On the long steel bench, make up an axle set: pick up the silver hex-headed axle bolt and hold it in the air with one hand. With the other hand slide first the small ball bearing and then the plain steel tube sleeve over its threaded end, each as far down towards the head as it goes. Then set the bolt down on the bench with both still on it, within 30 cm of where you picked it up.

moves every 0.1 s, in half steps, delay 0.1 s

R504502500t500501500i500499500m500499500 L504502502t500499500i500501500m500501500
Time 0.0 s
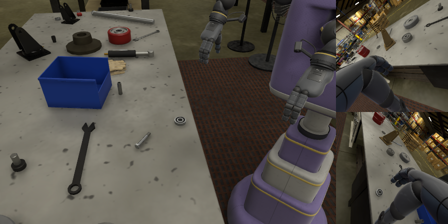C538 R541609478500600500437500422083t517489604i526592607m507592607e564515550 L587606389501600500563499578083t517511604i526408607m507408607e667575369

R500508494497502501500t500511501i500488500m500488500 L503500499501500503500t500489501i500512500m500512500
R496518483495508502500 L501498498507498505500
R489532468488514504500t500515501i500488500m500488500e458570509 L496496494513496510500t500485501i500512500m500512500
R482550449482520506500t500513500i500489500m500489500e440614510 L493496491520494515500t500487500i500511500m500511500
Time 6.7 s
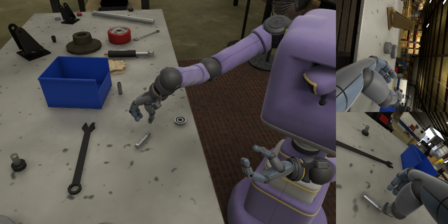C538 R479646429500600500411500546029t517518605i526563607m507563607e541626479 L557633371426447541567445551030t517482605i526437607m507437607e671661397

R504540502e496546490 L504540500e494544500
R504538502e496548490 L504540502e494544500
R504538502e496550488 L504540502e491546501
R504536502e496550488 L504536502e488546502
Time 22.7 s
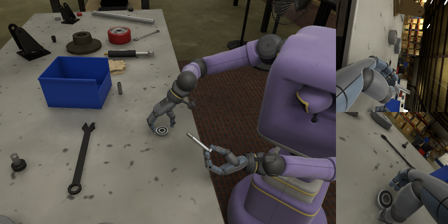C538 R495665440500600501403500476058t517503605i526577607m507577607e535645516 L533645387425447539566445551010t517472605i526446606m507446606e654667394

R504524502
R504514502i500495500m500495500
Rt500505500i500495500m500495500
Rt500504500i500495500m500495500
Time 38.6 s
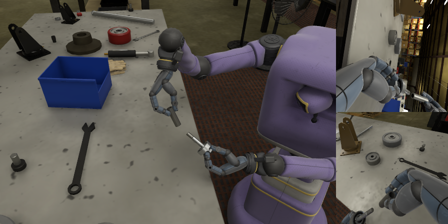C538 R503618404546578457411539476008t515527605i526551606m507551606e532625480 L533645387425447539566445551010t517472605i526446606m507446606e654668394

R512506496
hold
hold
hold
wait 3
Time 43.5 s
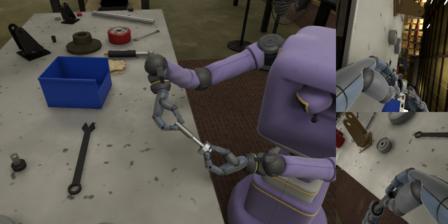C538 R508629401574539445436567461009t516526605i526551606m507551606e534639482 L533645387425447539566445551010t517472605i526446606m507446606e654668394

R540524482
R535522484
R526516489
R518508494t507522491i500485492m500491496
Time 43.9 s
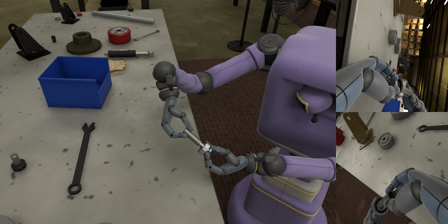C538 R514633397574539445436567461009t516526605i526551606m507551606e536644482 L533645387425447539566445551010t517472605i526446606m507446606e654668394

Rt502508498i500495498m500497499
Rt500499500i500501500m500501500
Rt500497500i500503500m500503500
Rt501495500i500505500m500505500
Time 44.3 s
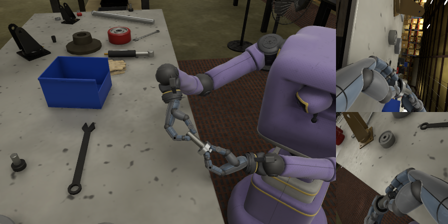C538 R516634396574539445436567461011t516525605i526551606m507551606e537645482 L533646387425447539566445551010t517472605i526446606m507446606e654668394

Ri500506500m500506500
Rt501498500i500505500m500506500
Rt500501500
Ri500501500m500501500
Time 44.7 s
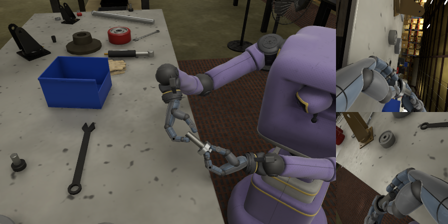C538 R516634396574539445436567461021t517521605i526558607m507558607e537645482 L533646387425447539566445551010t517472605i526446606m507446606e654668394

Ri500499500
Rm500499500
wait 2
R496496505t500490500i500510500m500510500
R485488511
R467474523 L501498498494500500500e496486483
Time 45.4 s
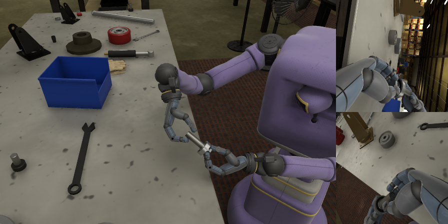C538 R515634397574539445436567461028t516519605i526562607m507562607e537645482 L533646387425447539566445551010t517472605i526446606m507446606e654668394

R452462532 L498498495487500499500e493474469
R442456541 L492498488477500499500
R440452547 L489498485468500498500
R444454548 L487500479462500497500
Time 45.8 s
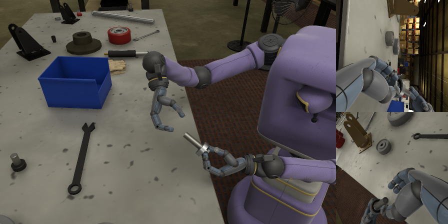C538 R504625404574539445436567461040t516513605i526568607m507568607e534637482 L531646386424453546565451558010t517472605i526446606m507446606e653664389

R452458543 L486502481458502496500
R467470532 L487506479459502494500
R483480521 L489510480462502493500
R494492510 L493522486463502489500
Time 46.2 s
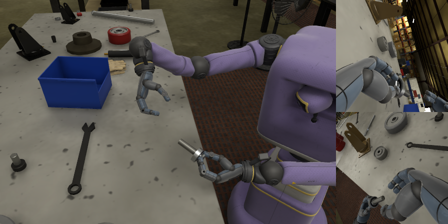C538 R494618412574538445437567461040t516513605i526568607m507568607e531626483 L527647382423472558564467569010t517472605i526446606m507446606e650650379

L495534491467500485500
L499546497475500481500
R506500500 L503548499480500479500
L506546502482500480500
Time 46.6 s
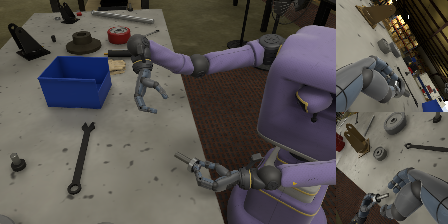C538 R493617413574539445436567461040t516513605i526568607m507568607e531624483 L525656380422494562562476575010t517472605i526446606m507446606e647642377

L506536502482500480500
L505526504480500481500
L505514504478502485500
L507512505477502488500
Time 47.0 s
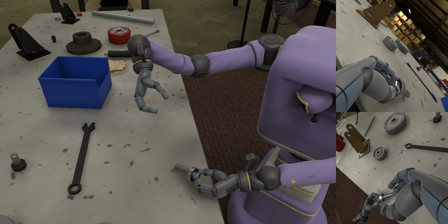C538 R493617413574539445436567461040t516513605i526568607m507568607e531624483 L525664379423515562558478578010t517472605i526446606m507446606e646639377

L506508502477502493500
L505508504484502496500
L505504504491502496500t503480492i500516493m500509497
L507502503494500498500t501493498i500506498m500503499
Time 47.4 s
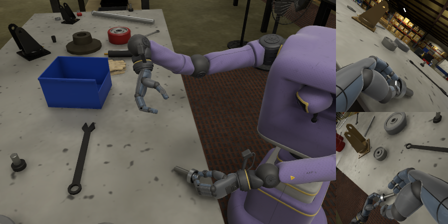C538 R493617413574539445436567461040t516513605i526568607m507568607e531624483 L525666380425528560559486580010t517472605i526446606m507446606e645637378

Lt500501500i500499500m500499500
Lt500503500i500497500m500497500
L506500502t500504500i500495500m500495500
Lt500515500i500485499m500485499
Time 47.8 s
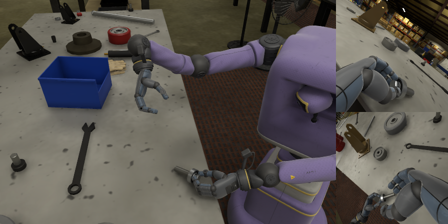C538 R493617413574539445436567461040t516513605i526568607m507568607e531624483 L525666380425529560559487580016t517475605i526443607m507443607e645637377

Lt500517500i500487499m500484499
Lt500512500i500492499m500489499
Lt500504500i500499500m500498500
Lt500499500m500502500
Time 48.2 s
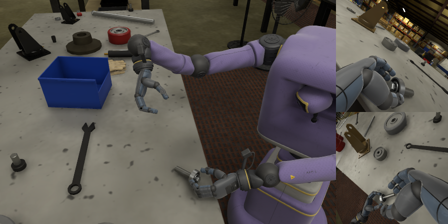C538 R493617413574539445436567461040t516513605i526568607m507568607e531624483 L525666380425529560559487580044t517489605i526430606m507430606e645637378

hold
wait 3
L507500503
L509500504
hold
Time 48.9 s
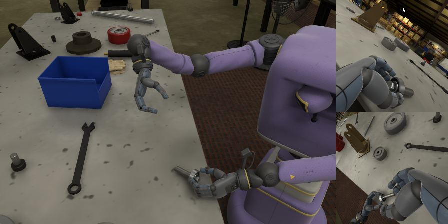C538 R493617413574539445436567461040t516513605i526568607m507568607e531624483 L526666380425529560559487580041t517488605i526432606m507432606e645637377

hold
hold
L511498500t500510500i500490500m500490500
L518494494
L528488484
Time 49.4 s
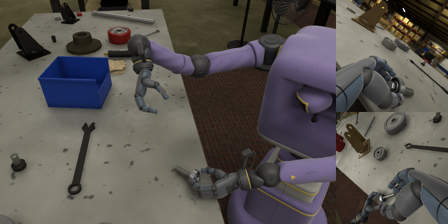C538 R493617413574539445436567461040t516513605i526568607m507568607e531624483 L526666380425529560559487580043t517489605i526430606m507430606e646638377

L538478475
L547456470
L549434470e546458441
L546426473
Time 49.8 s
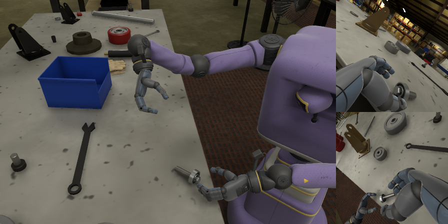C538 R493617413574539445436567461040t516513605i526568607m507568607e531624483 L533661374425529559558487580060t517497605i526422606m507422606e654638368

L540434477
L528454484
L519472490
L510488497
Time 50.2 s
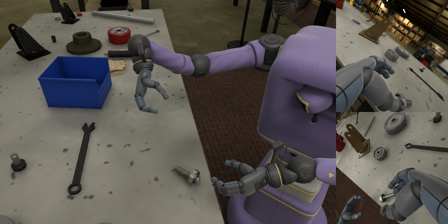C538 R493617413574539445436567461040t516513605i526568607m507568607e531624483 L540647369425529559558487580060t517498605i526422606m507422606e662629359

L506496500
hold
hold
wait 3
L502502501
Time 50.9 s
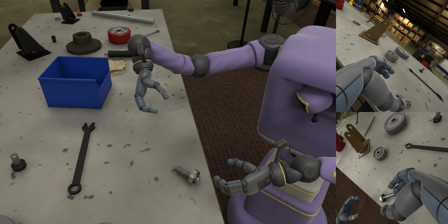C538 R493617413574539445436567461040t516513605i526568607m507568607e531624483 L541645368425529560559487580060t517498605i526422606m507422606e662628358

hold
hold
hold
R508506497501496507500t501504500i500498500m500499500 L503502503t500493500i500505500m500505500
R513512490502492516500t501513498i500492498m500496499 L502504505
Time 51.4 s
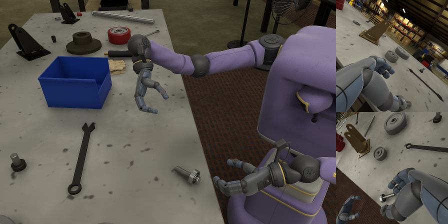C538 R493617413574539445436567461040t516513605i526568607m507568607e531624483 L541645368425529560559487580060t517498605i526422606m507422606e662628358

R522522479504484528500t501506500i500497500m500498500 L500510504i500505500m500505500
R531532472506478537500t501513498i500490498m500495499 L500512506503500499500t500495500i500505500m500505500
R535538467508476544500t499495501i500501501m500501501 L499516508t500495500i500505500m500505500
R538540466507474546500 L497520507503500499500i500505500m500505500
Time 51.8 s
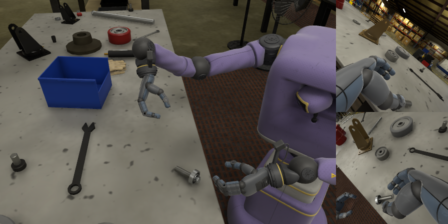C538 R496622409571554454429556456027t517521605i526564606m507564606e532626482 L540647368425529560559486580048t517491605i526427606m507427606e661628359

R538540466508472549500t499492501 L494524508503500497500t500496500i500505500m500505500
R539542464508472549500 L494528510503498497500t500497500i500505500m500505500
R539542464508474549500 L491532511503498497500t500496500i500505500m500505500
R538544466509474547500 L491536511505500498500t500496500i500505500m500505500
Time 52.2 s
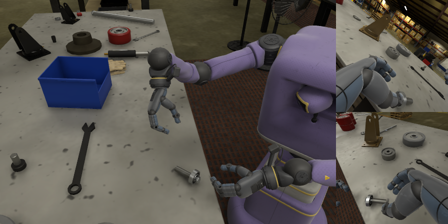C538 R503631401554579471424532444033t516516605i526565607m507565607e533632480 L538652370426529560558483580037t517486605i526433606m507433606e659631361

R538542466507472546500 L491532511505500498500i500505500m500505500
R537546468507472546500 L493530512t500496500i500505500m500505500
R536552469507476542500 L495526511503498499500i500505500m500505500
R530558473506480537500 L496522509503498499500t500496500i500505500m500505500e485492511
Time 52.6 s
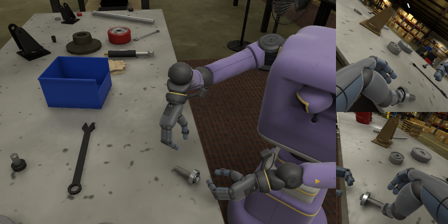C538 R510641394528595486429510430034t516516605i526565607m507565607e535637479 L535659372426528561558480579028t517483605i526439606m507439606e655633364

R519560484504488523500 L498516506503500499500t500496500i500505500m500505500e486484507
R510556496501494509500 L500512506501500498500t500496500i500505500m500505500
R504542502 L502510505t500496500i500505500m500505500
R502524501499500502500e501502503 L502506505t500496500i500505500m500505500
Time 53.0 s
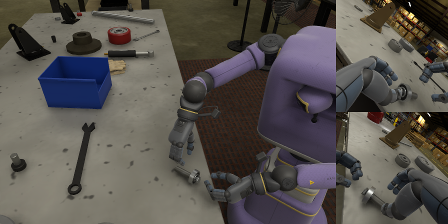C538 R513653390511599491436500423034t516516605i526565607m507565607e536643480 L534662373426528561557478579017t517478605i526445606m507445606e653633366

R502512501e498494499 Lt500496500i500505500m500505500
Lt500496500i500505500m500505500
Lt500496500i500505500m500505500
Lt500496500i500505500m500505500
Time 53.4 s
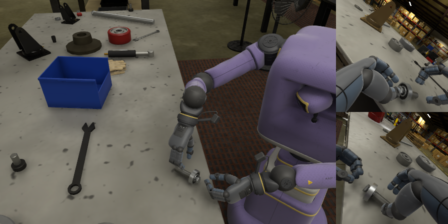C538 R513657390511599491436500423034t516516605i526565607m507565607e536644481 L533663373426528561557477579007t517474605i526451606m507451606e653634367

Lt499496500
Lt499495500
Lt500495500
L507500505t500495500
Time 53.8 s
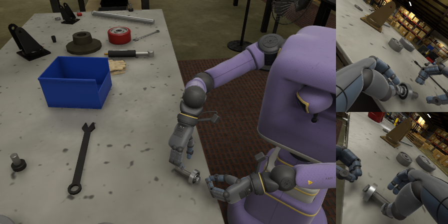C538 R513657390511599491436500423034t516516605i526565607m507565607e536644481 L533663373426528561557477579000t517470606i526456606m507456606e653634367

Lt500498500
Lt501490496i500507496m500504498
Lt503476488i500516490m500509495
Lt504472484i500519487m500511494
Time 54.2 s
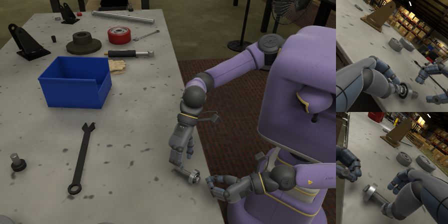C538 R513657390511599491436500423034t516516605i526565607m507565607e536644481 L534663373426529561557477579000t517466606i526456606m507456606e653634367

R504506502 Lt503481491i500513492m500507497
R502516501 L503502503t501490495i500508496m500503499
R500526500 L500504504t500498499i500502499m500500501
R500536500 L497504507t499502500i500499500m500498501
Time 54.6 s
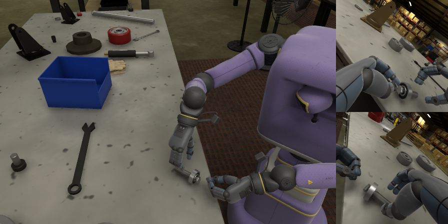C538 R513658390511599491436500423034t516516605i526565607m507565607e536644482 L534663373426528561557477579000t517462604i526458605m507458605e653634367

R502538501 L494506508i500499500
R502534501 L494508510t500501500
R502526501t500505500i500494500m500494500 L497506507
R502518501 L500504506e491492507
